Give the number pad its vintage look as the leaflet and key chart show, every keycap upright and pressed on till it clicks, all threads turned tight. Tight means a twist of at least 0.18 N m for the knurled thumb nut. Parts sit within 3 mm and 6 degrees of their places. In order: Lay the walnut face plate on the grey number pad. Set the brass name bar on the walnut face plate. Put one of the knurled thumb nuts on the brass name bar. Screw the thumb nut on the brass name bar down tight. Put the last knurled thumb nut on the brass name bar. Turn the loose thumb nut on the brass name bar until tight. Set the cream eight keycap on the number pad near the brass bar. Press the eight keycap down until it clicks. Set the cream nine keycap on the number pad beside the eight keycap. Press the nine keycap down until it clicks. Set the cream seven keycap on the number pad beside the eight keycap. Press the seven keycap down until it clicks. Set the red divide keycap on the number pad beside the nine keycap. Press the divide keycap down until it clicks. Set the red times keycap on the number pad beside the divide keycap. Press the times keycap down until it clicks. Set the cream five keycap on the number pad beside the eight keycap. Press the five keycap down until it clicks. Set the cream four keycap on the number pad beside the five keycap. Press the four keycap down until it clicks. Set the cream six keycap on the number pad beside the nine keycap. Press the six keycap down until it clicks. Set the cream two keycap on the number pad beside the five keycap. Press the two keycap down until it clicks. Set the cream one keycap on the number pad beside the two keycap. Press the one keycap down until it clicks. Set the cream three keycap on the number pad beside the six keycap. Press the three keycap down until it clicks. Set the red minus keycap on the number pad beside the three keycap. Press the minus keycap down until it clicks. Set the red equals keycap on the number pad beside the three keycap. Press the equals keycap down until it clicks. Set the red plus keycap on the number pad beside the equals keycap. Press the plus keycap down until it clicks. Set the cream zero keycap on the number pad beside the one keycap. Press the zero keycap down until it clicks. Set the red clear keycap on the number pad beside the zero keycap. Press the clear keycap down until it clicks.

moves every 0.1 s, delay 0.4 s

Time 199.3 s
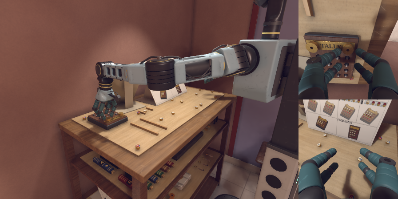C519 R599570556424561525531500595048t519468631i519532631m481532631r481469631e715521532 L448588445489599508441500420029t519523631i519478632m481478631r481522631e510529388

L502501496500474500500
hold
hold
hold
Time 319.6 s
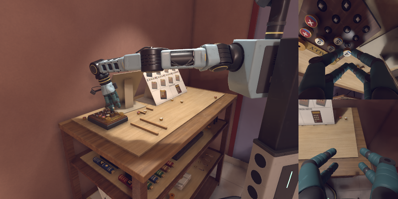C519 R653570560441561553567500575048t519468631i519532631m481532631r481468631e750521491 L456588469530595502493500600013t519512630i519483631m481496630r481507631e504523428

hold
hold
Lt500491497i500515494m500514493r500486493
L501499499t500497499i500505498m500505498r500495498
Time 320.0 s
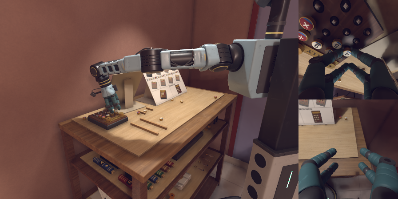C519 R653570560441561553567500575048t519468631i519532631m481532631r481468631e750521491 L456591469531595502493500600013t519513630i519483631m481496630r481507631e504524429

L501498499t500501500i500499500m500499500r500501500
Lt500503500i500497500m500497500r500503500
L501495499t500505500i500495500m500495500r500505500
L501493499t500510500i500490500m500484500r500512500
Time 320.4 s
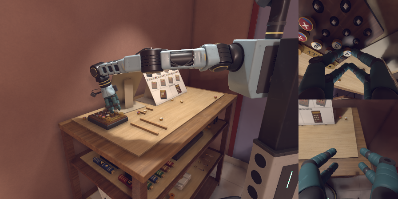C519 R653570560441561553567500575048t519468631i519532631m481532631r481468631e750521491 L456591469530595502493500600013t519513631i519483630m481496631r481507631e504524429

L501489500t500507500i500490500r500512500
L502486502t500503500i500495500
L502487508i500499500m500494500
L502491512i500505500
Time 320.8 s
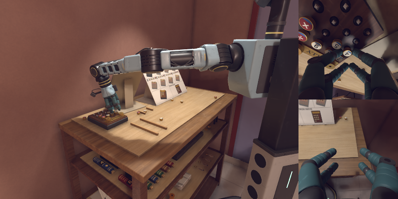C519 R653570560441561553567500575048t519468631i519532631m481532631r481468631e750521491 L456591469530595502493500600019t519516631i519481631m481494631r481510631e504524429

L502496514
L502499511
L501501507
L501504503
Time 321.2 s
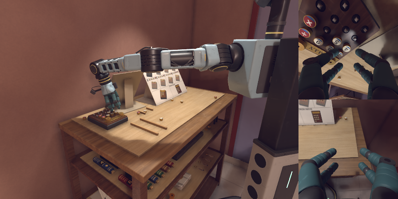C519 R653570560441561553567500575048t519468631i519532631m481532631r481468631e750521491 L456587470530595502493500600033t519522631i519473631m481479631r481521631e504523429

L502512500
L504519499
L504518499
L503514501i500498502
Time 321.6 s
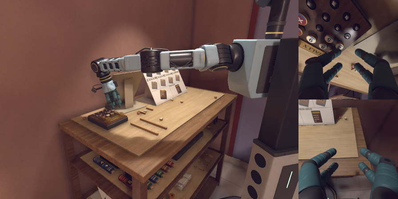C519 R653570560441561553567500575048t519468631i519532631m481532631r481468631e750521491 L456586474531595502493500600028t519522631i519478631m481478631r481522631e504524432

L499498502i500496504
L497482503i500495505
L497480502i500495505
L500483499
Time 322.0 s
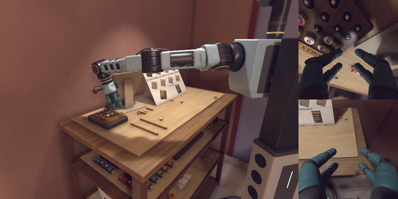C519 R654570560441560553567500575048t519468631i519532631m481532631r481468631e750521491 L457589474529596502493500600025t519522631i519481628m481478631r481522631e504525432

Li500501500
hold
hold
Li500501499
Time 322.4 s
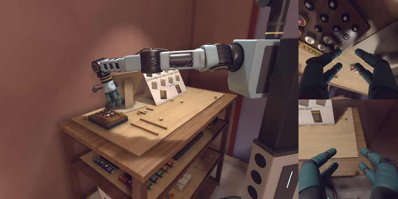C519 R653570561441561553567500575048t519468631i519532631m481532631r481468631e750521491 L456586475530595502493500600028t519522631i519477632m481478631r481522631e504524432

hold
hold
L501503500
L500508501
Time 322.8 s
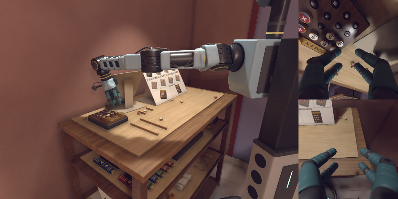C519 R654570560441561553567500575048t519468631i519532631m481532631r481468631e750521491 L456583474530595502493500600028t519522631i519478632m481478631r481522631e504524432

L500510501
L500511501
L503517500
L505524500
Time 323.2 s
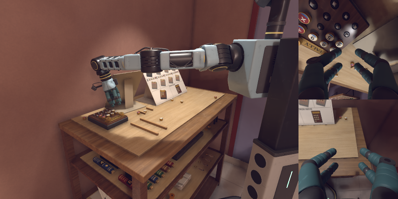C519 R653570560441561553567500575048t519468631i519532631m481532631r481468631e750521491 L456584474530595502493500600027t519522631i519478631m481478631r481522631e504524432

L505522499
L503517501i500496502
L498498501i500490506
L494477499i500484508
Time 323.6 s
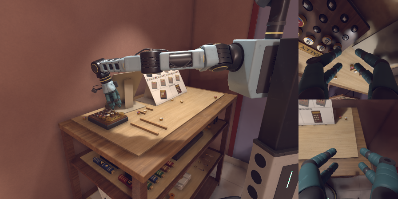C519 R653570560441561553567500575048t519468631i519532631m481532631r481468631e750521491 L456587475531595502493500600027t519522631i519478631m481478631r481522631e504525433

L495471496i500482507
Li500484504
Li500497500
Li500503498
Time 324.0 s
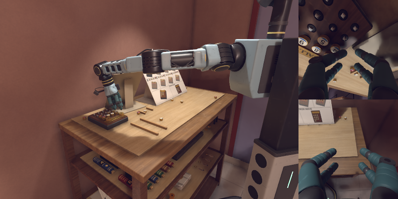C519 R654570560441561553567500575048t519468631i519532631m481532631r481468631e750521491 L457591476529596502493500600016t519522631i519489626m481478631r481522631e504526433

L501499501i500506498
hold
L501502499
L503506498
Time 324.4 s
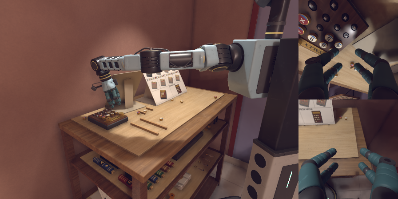C519 R653569560441561553567499575048t519468631i519532631m481532631r481468631e750521491 L456584475530595503493500600033t519522631i519472633m481478631r481522631e504524432

L504509498
L503509499
L503513500
L504521500
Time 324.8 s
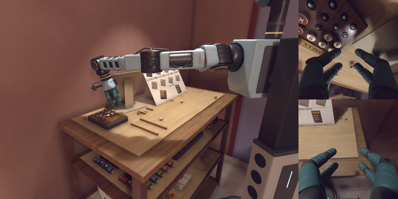C519 R653570560441561553567500575048t519468631i519532631m481532631r481468631e750521491 L456584475530595502493500600028t519522631i519477631m481478631r481522631e504524433

L504523499
L503522500
L500509501
L497489503i500493506
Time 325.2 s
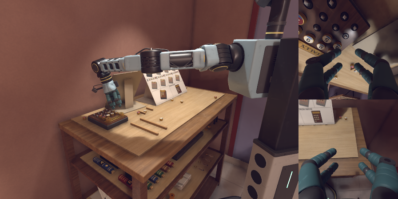C519 R653570560441561553567500575048t519468631i519532631m481532631r481468631e750521491 L456587475530595502493500600028t519522631i519477631m481478631r481522631e504525432

L496479503i500491507
L497480501i500492506
Li500498501
L503492497i500501499
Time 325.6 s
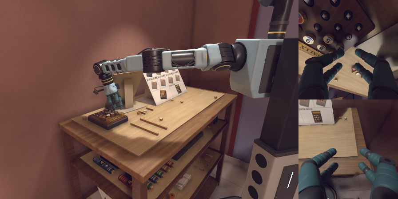C519 R655570560441560553567500575048t519468631i519532631m481532631r481468631e750521491 L458589474528596501493501600021t519522631i519484626m481478631r481522631e504525432

Li500503498
hold
hold
hold
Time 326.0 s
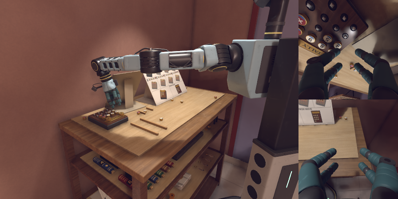C519 R653570560441561553567500575048t519468631i519532631m481532631r481468631e750521491 L456585475530595502493500600030t519522631i519475633m481478631r481522631e504524432

hold
L501499499
hold
hold
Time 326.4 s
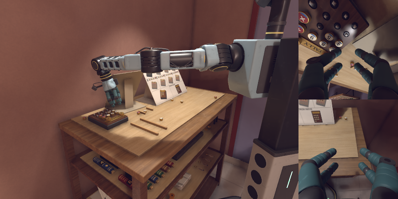C519 R653570560441561553567500575048t519468631i519532631m481532631r481468631e750521491 L456584475530595502493500600027t519522631i519478631m481478631r481522631e504524432

hold
hold
hold
L511497493500495499500t500501500i500499500m500498500r500501500
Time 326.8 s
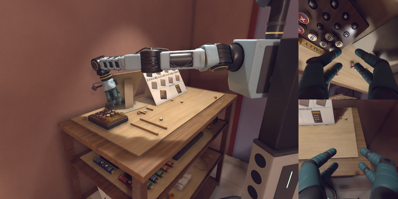C519 R653570560441561553567500575048t519468631i519532631m481532631r481468631e750521491 L456584475530595502493500600027t519522631i519478631m481478631r481522631e504524432

L522495489500487498500
L542499489497474497500m500499500
L559503494494462495500t500501500
L572507507489451494500
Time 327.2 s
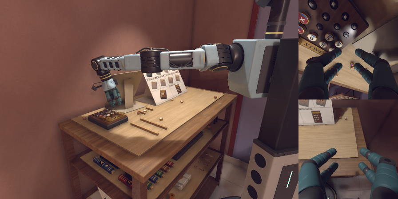C519 R653570560441561553567500575048t519468631i519532631m481532631r481468631e750521491 L456584475530595503493500600027t519522631i519478631m481478631r481522631e504524432

L577508520486445493500
L577508532483443494500
L574507540482444495500
L571505546481445496500
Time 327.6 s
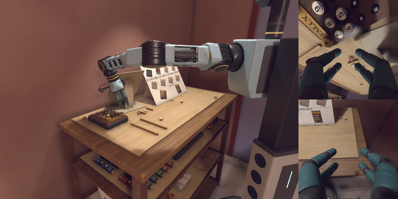C519 R653570560441561553567500575048t519468631i519532631m481532631r481468631e750521491 L469584473531595508464504593029t519523631i519477631m481477631r481523631e506517419

L569504549481445497500
L568503551481446498500
L566503553481447499500
L564503556482449501500
